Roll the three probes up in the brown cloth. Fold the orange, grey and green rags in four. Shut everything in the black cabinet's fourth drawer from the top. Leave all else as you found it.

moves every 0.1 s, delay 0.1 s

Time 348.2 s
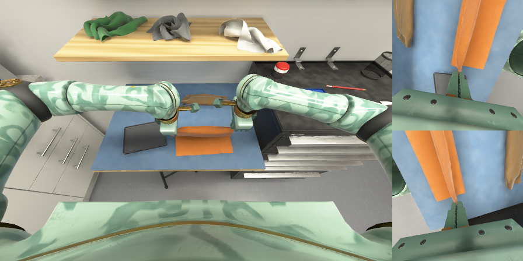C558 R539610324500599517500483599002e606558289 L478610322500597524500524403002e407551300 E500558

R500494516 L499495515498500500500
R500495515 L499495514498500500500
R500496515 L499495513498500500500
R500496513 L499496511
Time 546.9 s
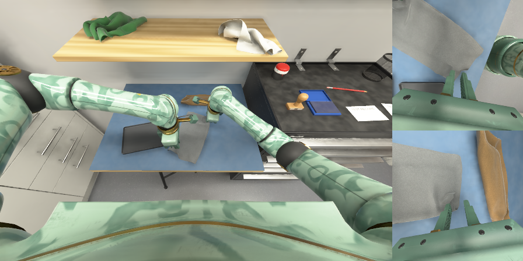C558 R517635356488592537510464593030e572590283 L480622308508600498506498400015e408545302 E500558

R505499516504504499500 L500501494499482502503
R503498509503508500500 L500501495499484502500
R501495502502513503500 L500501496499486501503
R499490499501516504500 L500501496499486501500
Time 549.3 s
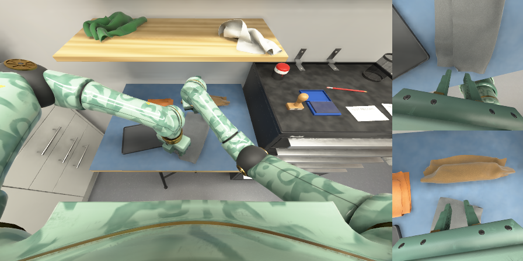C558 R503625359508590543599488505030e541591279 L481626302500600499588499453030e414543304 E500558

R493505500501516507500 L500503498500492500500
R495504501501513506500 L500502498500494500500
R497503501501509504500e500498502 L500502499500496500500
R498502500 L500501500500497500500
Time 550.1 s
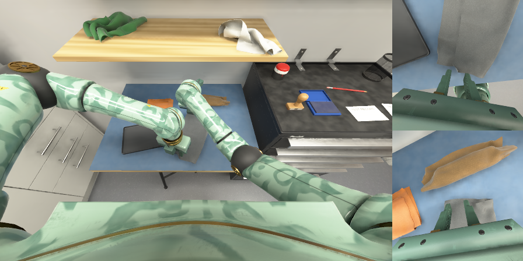C558 R500628360510590543598500479030e537590279 L480628302500600499594499466030e415544304 E500558

R501500498500501500500 L503499503
R503500495499502501506 L506500508500500500508
R504501492498502501500 L509501512
R505502491498503501504 L511503514500501500506
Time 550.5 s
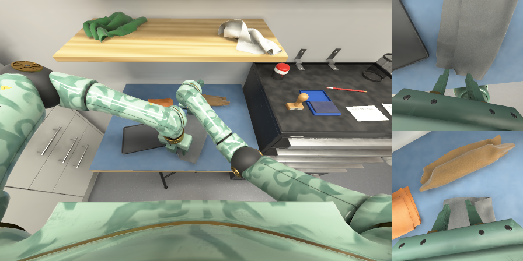C558 R501628358510590542597500477037e537591278 L482628304500600499594500466039e416544305 E500558

R504503492498503500500 L511504514
R503505492497504500504e503502499 L509505512501500500507
R503506494497504501500 L506506508
R501507496498503501500 L505507505
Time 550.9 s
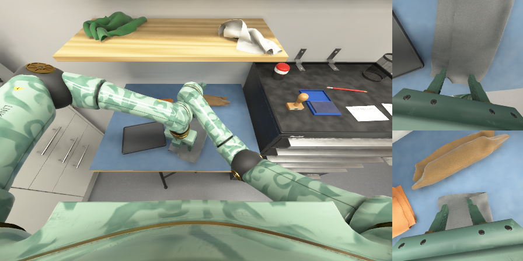C558 R503630355511592538596500472045e537592277 L486630310500600500594500465052e420545306 E500558

R499508496499502501500 L503510503
R497509497 L501512502
R497509497 L500512501
R497507497 L501510501
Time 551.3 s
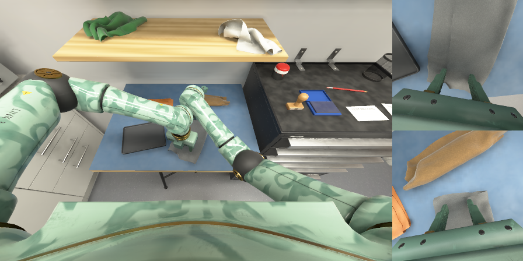C558 R503634355511593536595501470045e539593277 L487634311501600502594500466052e421548306 E500558

R497503497 L501506501
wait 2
R497498498
R497499498
R497501498
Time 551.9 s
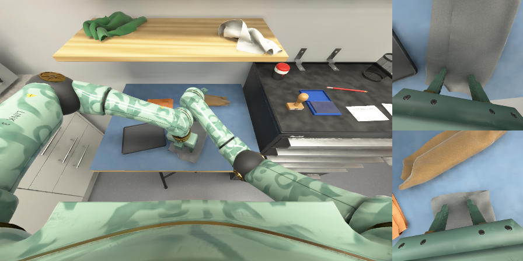C558 R504636355511593536595501470045e539593277 L487636311501600502594500466052e421550305 E500558

R497502497
R497502497 L501501500
R497502498
R497502498 L501501501
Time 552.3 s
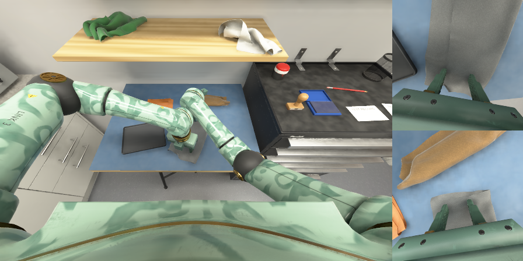C558 R503637355510593535596501470045e539593277 L487637310501600502594500466052e422551305 E500558

hold
hold
L500501501
hold
hold
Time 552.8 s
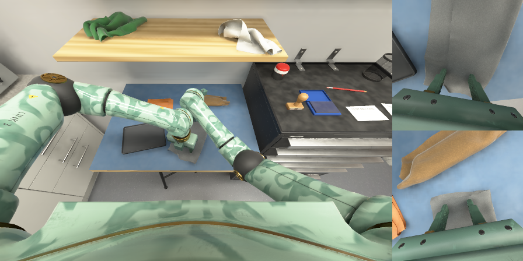C558 R503637355511593536596500471045e539593277 L487637311501600502594499466052e421551305 E500558

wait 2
R497502498500501500496 L501500501498501502495
L500501502
R496501499500501500493 L499501502498501501495
R495501499 L498501502
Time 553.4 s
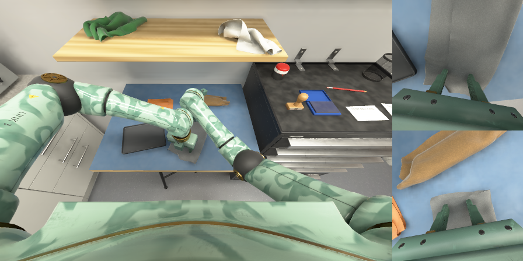C558 R503637355511593536596500470038e539593277 L487637311501600502594500466041e422551305 E500558

R494502499500500500495 L497501502498501502495
R494502499 L497501502
R495502498500501500496 L497501502498501501495
R494502498 L497501502
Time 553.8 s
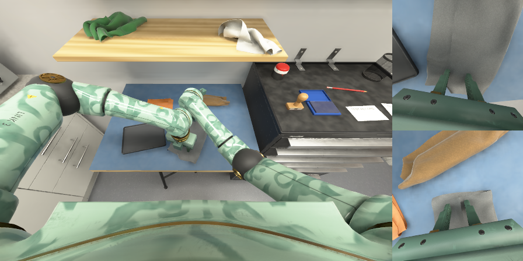C558 R502637356511593536596500471029e538592278 L486637311501600503594500465031e421551305 E500558

R494502498500500500496 L497501502498500501495
R494502499 L497501502
R495501499500500500496 L497501502498501502495
R494502499 L497501502
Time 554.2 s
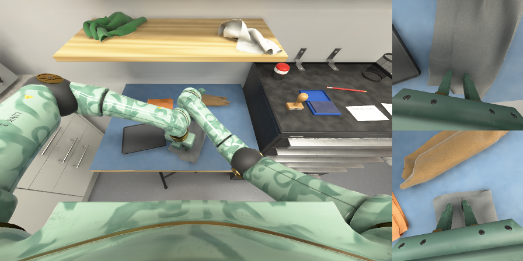C558 R501637356511593536595500470021e537591278 L484637312501600503594500466021e420551305 E500558

R494502499500500501495 L497501502497501501496
L497501502
R495501498500500500496 L497501502498500501494
R494501499 L496501502
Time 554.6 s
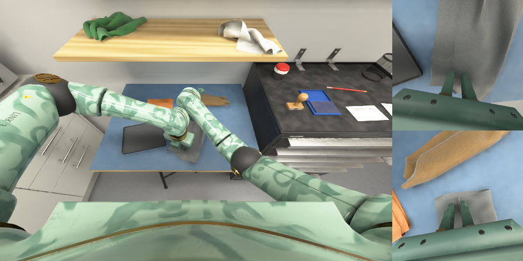C558 R500637356511593536595500470014e537591279 L483637312501600502594500465011e419551305 E500558

R494502499 L496501502
hold
hold
hold
L498499500501500500500
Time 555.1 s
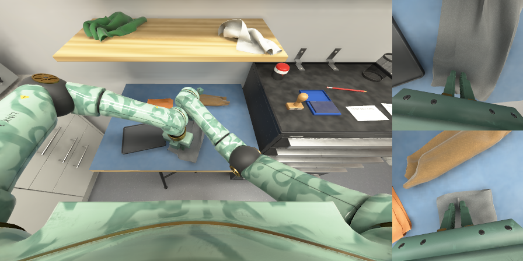C558 R500637356512593536595500470013e536590279 L482637312501600502594500465011e418551304 E500558

L497497500502500500503
R498502498501500500500 L496495498503500499500
R499502499 L498493496506501498514
L500494495508500497500
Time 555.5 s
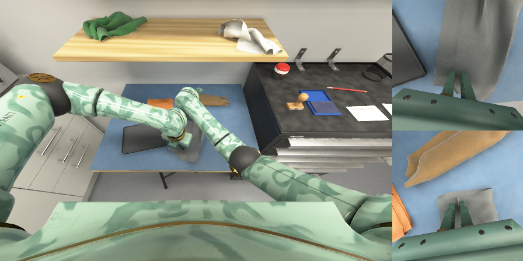C558 R499637356511593536595500470013e536590279 L482636312502600506594500466014e416550304 E500558

L502495496508500497516
L505496495508500497500
L507497495508500497508
L508498496507500497500
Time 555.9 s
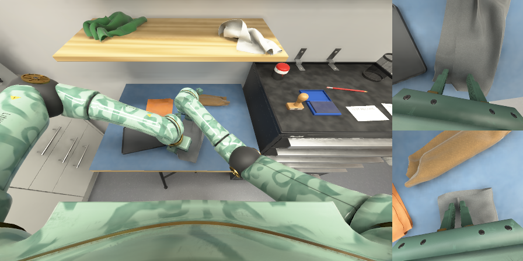C558 R499637356511592536595500470013e536590279 L483634310506598518594501465044e414550303 E500558

L507498498505500498500
hold
hold
L500500499
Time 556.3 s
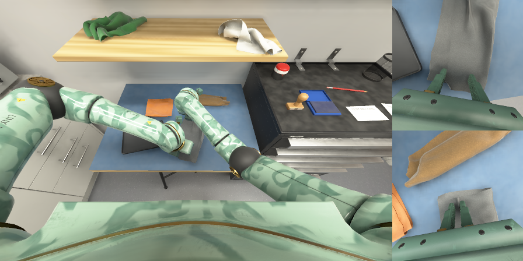C558 R499637356511592536595500470013e536590279 L485633309509596525594501465052e415552303 E500558

hold
L500500500
L501501502501500500500
L502502503502500499500
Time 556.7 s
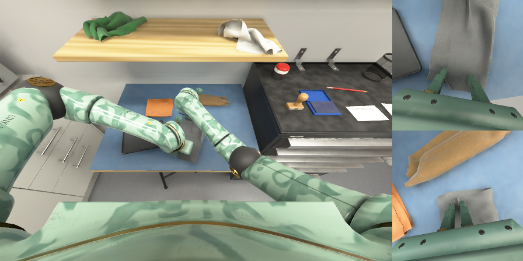C558 R499637356511592536595500470013e536590279 L485633309509596525594500465052e415552303 E500558

L503504505502500499500
L504505507502500499500
L504504506502500499500
L503503504
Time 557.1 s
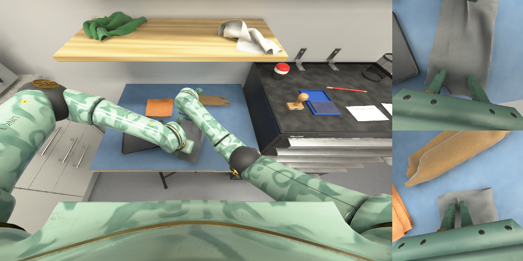C558 R499637356511592536595500470013e536590279 L486635311510596528594500465052e416553303 E500558

L501501502501500499500
hold
L500500500
hold
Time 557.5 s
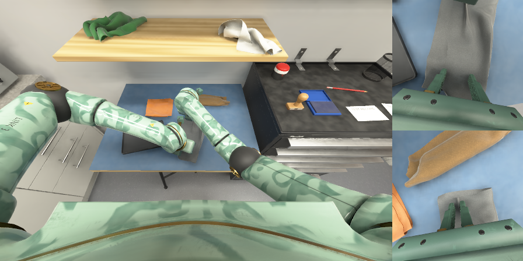C558 R499637356511592536595500470013e536590279 L487636312511595529594500465052e416554303 E500558

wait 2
L500501499
L500503499
L500503500
L500502500
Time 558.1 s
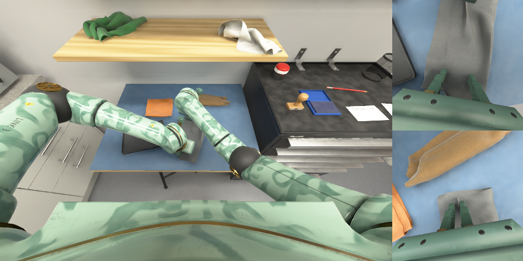C558 R499637356511592536595500470013e536590279 L487637312511595530594500465052e416555303 E500558

L500502500
hold
hold
L500503500
L500502500
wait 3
L499502500500500500495
L498502501
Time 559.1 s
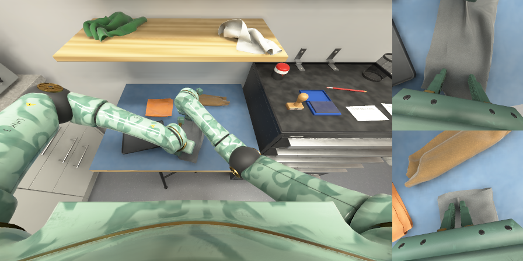C558 R499637356511592537595500470013e536590279 L487637312511595530594500465052e416555303 E500558

L497502501499500500490
L497502501
L497502501500500500495
L496502501
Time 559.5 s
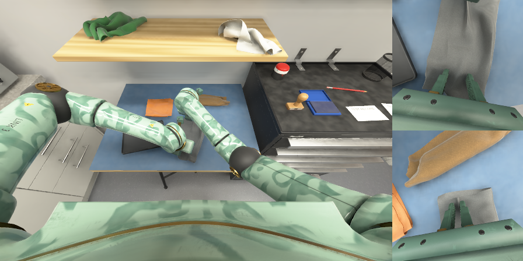C558 R499637356511592537595500470013e536590279 L486637313511595529594500465037e415555302 E500558

L496502501500500500495
L496502501
L497503501500500500495
L496503501
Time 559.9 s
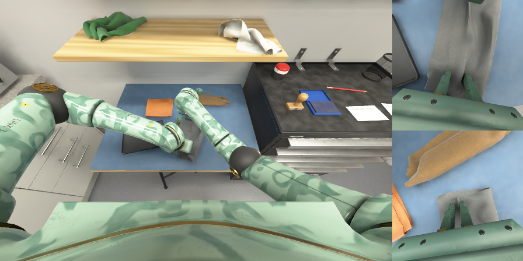C558 R499637356511592537595500470013e536590279 L485637313511595530594500465027e414555302 E500558

L496502501500500500495
L495502501
L496502501499500500495
L496503501
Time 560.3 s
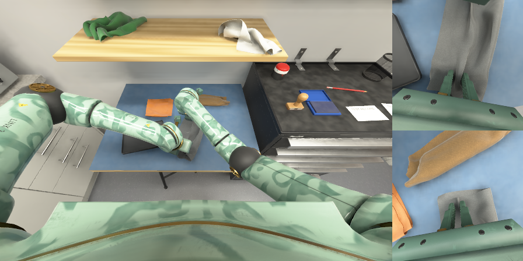C558 R499637356511592537595500470013e536590279 L484637314511595530594500465017e413555302 E500558

L497503501500500500495
L496502501
L497502501
hold
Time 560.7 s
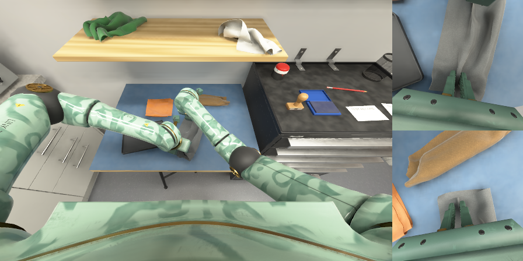C558 R499637356511592537595500470013e536590279 L483637314512595529594499465012e412554301 E500558

hold
hold
R500502499499500500503 L498502500500500501505
R499502500 L497502501
R498502500500500500505 L496502501500500500505
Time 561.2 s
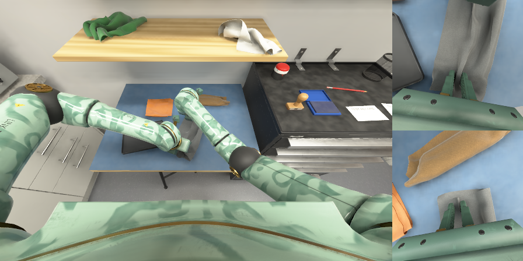C558 R499637356511593536595500470016e536590279 L483637314511595529594500465017e411554301 E500558

R497502500 L496502501
R497502500500500501504 L496502501500500501506
R497502501 L496502502
R498502501499500500504 L496502502500500500505
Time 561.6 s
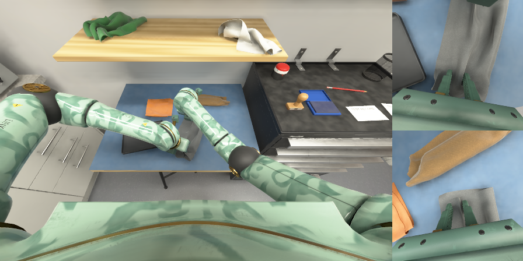C558 R498637356511592537595500470024e535590279 L482637314511595529594500465027e411554301 E500558

R497502501 L495502502
R497502501500500500505 L495502501500500500505
R496502501 L496502501
R497502501500500501504 L496502501500500501506
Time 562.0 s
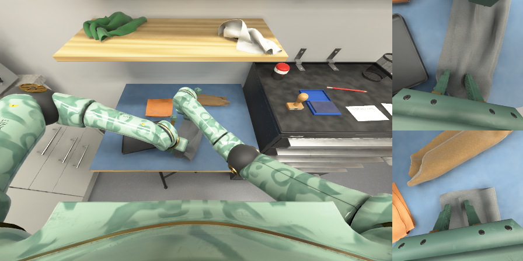C558 R497637357512592536595500470033e534589280 L481637315512595530594500465036e409554301 E500558

R497502501 L495502502
R497502501500500500504 L495502502500499500505
R497502501 L496502502
R497502501500500500505 L496502501499500500506
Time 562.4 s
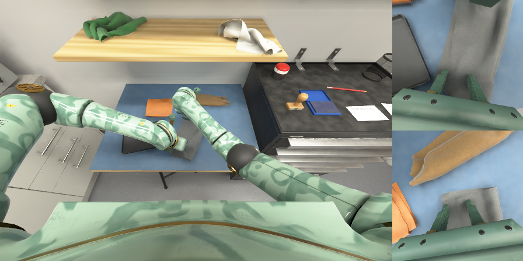C558 R496637357511592536595500470040e534588280 L479637315511595530594500465046e408554300 E500558

R497502501 L496502501
R497502501 L496503502
hold
L497502501
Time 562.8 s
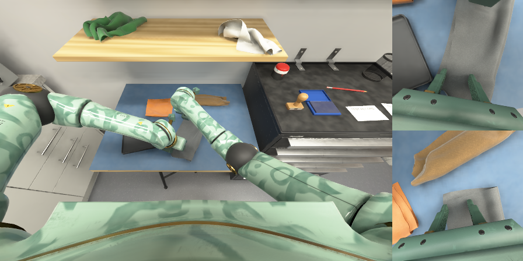C558 R495637357511592536595500470045e533587281 L478637316511595529594500465051e407553300 E500558

hold
hold
R499498500 L499499500500500500496
R500494500e503499503 L499495500500500500490
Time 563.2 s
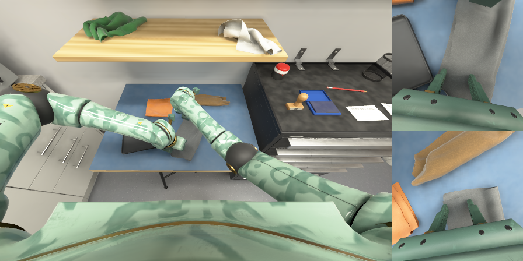C558 R495637357511592536595500470045e533587280 L478637316511595529594500465052e407553300 E500558

R500489500499499500500e504498504 L500491499500500500490
R501486500500497499500e504498504 L502489498500500500494
R501487499500493497500e504499503 L502491497499500501500
R501489499500488496500 L501493498498500501497
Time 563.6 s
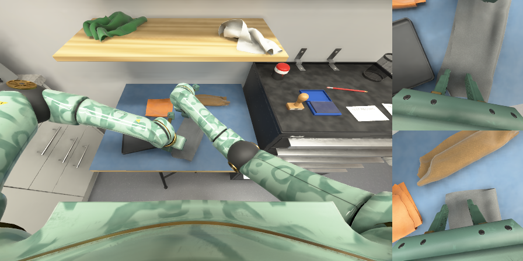C558 R495633357511592537596499473046e534587281 L479633315511595529594500465036e407551300 E500558

R503490499499486495500 L501495498498499501500
R505491498499487495497 L502495497498499501496
R506491497499487496500 L502495496497500501500
R507492496500487496500 L502496497497500501496
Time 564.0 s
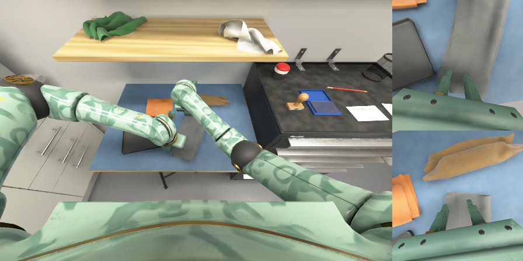C558 R497628357510592538599492492042e537588282 L479631314509596526594500466029e408549301 E500558

R509493496500487495500 L501497498498500501500
R510494496500487495500 L501497497498500501497
R511495495499486495500 L501498497497500501500
R511497495499487495500 L501499497
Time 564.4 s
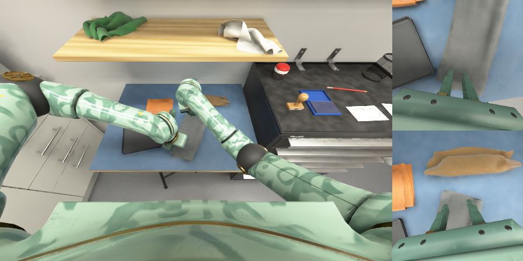C558 R500626355508592539598486512043e542590281 L480630313508597522594500466022e409547302 E500558

R510498496500490496500 L501499498498500501500
R507499497500493497500 L501499498
R504499498
L500500499500500500497
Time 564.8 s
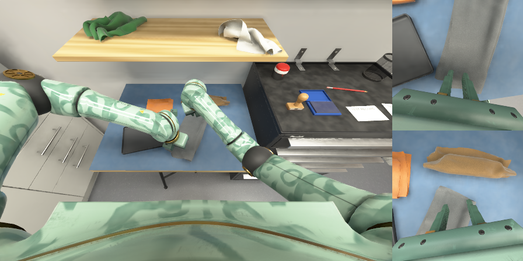C558 R504625354508591540595481525043e546592280 L480629312507598520594500465022e410547302 E500558

R500500499500500500500 L500500500500500500497
hold
hold
hold
R501499500499498500500 L500500498499503501500
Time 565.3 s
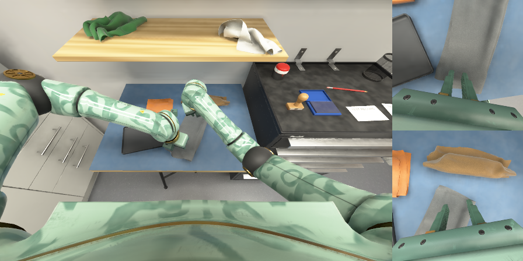C558 R504625353508591540595481526043e546593280 L480629312507598520594500466019e410547302 E500558

R502500500498495500500 L500501497498507501497
R503501500497492500500 L500502497498511502500
R504501500496490499500 L499502496497514502500
R504501500495490499500 L500502496496515502500
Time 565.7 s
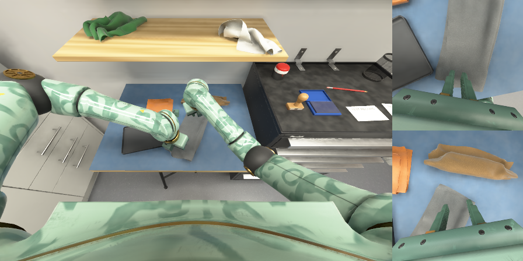C558 R505625353505592538593481532043e548592280 L480630311507598517590501457016e410547302 E500558

R504501500495490499497 L499503496496516502495
R504501500495489499497 L500503496497516503500
R505501499496489499500 L499503496497515503500
R505502499496490499500e508496506 L499503497497515502500
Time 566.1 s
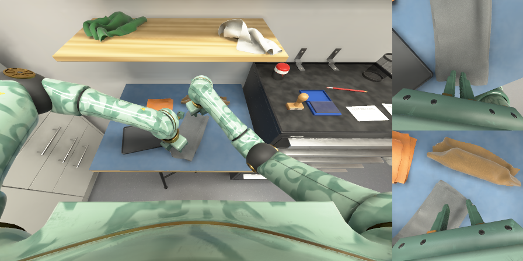C558 R506626354501595532586483548040e550591282 L480631310507599510578501437011e411546303 E500558

R504502500495489499500 L499503497496515502500
R504501500496487500500 L499503498497512502500
R504501500497486500500 L499503498498509502503
R504502499497485500500 L499503498499508502500
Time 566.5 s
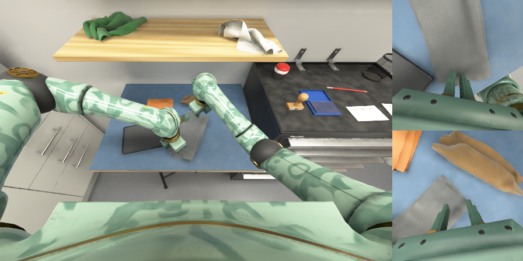C558 R508627354497597526577486562040e553590284 L479633309505600504563500422011e412546303 E500558

R504502500496484500500 L498503498499508502495
R504501500496484500500 L497504499499507502500
R504501500497485500500 L498504499499507502500
R504502499497485501500 L498503498499507501500
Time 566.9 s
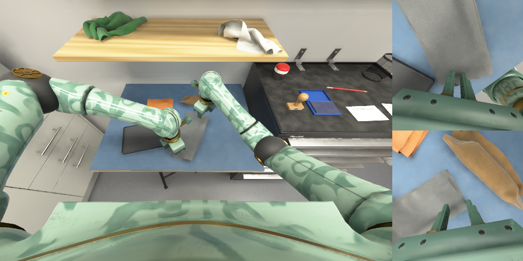C558 R510627354492598519560489579040e556588286 L478634308503600502554500416014e413547303 E500558

R504502500497484501500 L497503498499507501500
R504502500497485500500 L496503499499506502500
R504503500496487500500 L495502498500506502500
R505505500495492501500 L492501496500504501500
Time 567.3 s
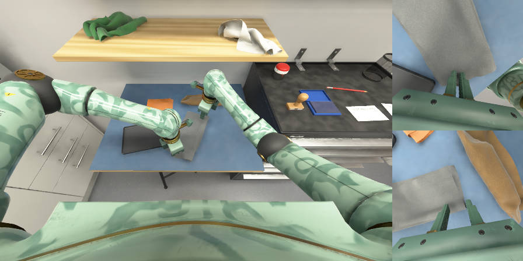C558 R512628354488598512541494591040e558586288 L477636308500600500545500411008e413548303 E500558

R504505500495497502500 L489500494
R502504499495500502500 L488500493
R501503499496501501500 L488500493
R501502500498500501500 L490501494500500500497
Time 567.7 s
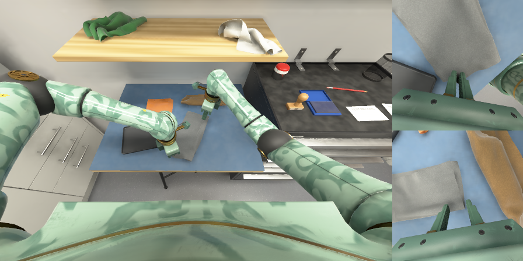C558 R513631354485599504534501594040e558584290 L473636306500600500542500409008e410547302 E500558

R500501500499500501500 L493500496
L496500498500500500508
hold
hold
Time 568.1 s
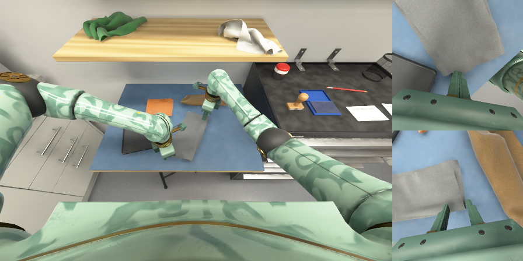C558 R513631354484599502535504594040e557584290 L470637304500600500542500409001e407547301 E500558

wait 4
L500500499
L500501499
hold
L500501500
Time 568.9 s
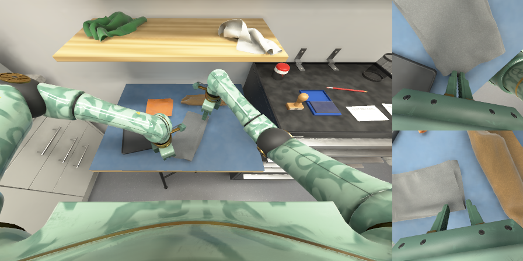C558 R513631354484599502535504594040e557584290 L470637304500600500542500409006e407547301 E500558

hold
hold
L500501499
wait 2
R501500500 L501493501500503500504
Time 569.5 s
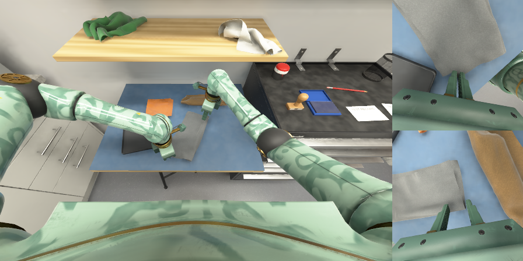C558 R513631354484599502535504594040e557584290 L470637304500600500542500409006e407548301 E500558

R501500500500500501503 L501486503500507500510
R501500499501500501500 L502483507500511500500
R501500499501500501500 L503486510500514499505
L504490513501515498500
